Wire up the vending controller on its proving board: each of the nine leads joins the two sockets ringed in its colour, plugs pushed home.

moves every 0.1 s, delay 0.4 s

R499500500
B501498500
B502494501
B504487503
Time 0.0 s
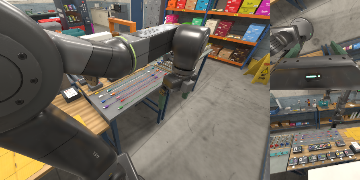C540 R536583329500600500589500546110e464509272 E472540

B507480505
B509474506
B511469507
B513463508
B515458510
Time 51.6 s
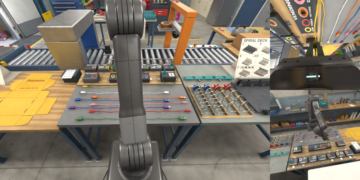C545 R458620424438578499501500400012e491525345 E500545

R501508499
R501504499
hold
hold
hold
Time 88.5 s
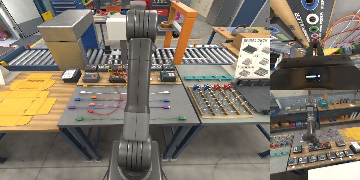C545 R485629428435576500500500400013e504531353 E500545

R499503499501499501500
R499507498
R499508498500500501500
R498508499
R499510499
R500512499
R500513499
R499512499
R499509499
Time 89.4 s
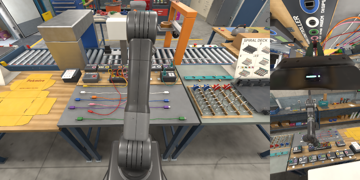C545 R485633428434575499501500400013e504532356 E500545

hold
hold
R499504499500500499500
R499499499500500500500
R499498499
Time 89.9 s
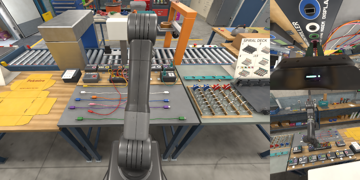C545 R485635429433574500501501400013e505534358 E500545

R499497499
hold
hold
R499497499500500500511
hold
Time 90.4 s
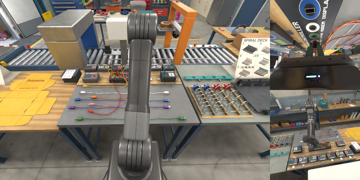C545 R485635428433574500501500400013e505533356 E500545

hold
hold
R502497499
R505492499
R512482496
R520472492500500497500
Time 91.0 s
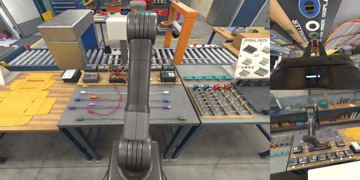C545 R484634428434575500501500400024e504533356 E500545

R527470485500501493507
R532475476500501488500
R535484468499501484500
R535493463499501482500
R535499460499501481500
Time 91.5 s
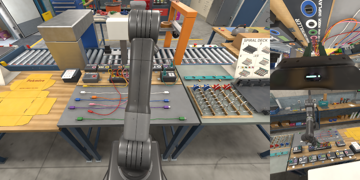C545 R491625426436577500501500400024e506527349 E500545

R535502458499501481500
R535503458499501481500
R535503458498502480500
R535503458498502480500
R535503458499501480500
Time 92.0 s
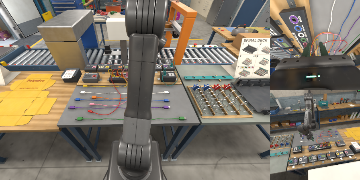C545 R510620407462593500498499400031e505517330 E500545

R535502458499501480500
R535502458499501480500
R535502458499501480500
R534501458499501481500
R534500458498502481500
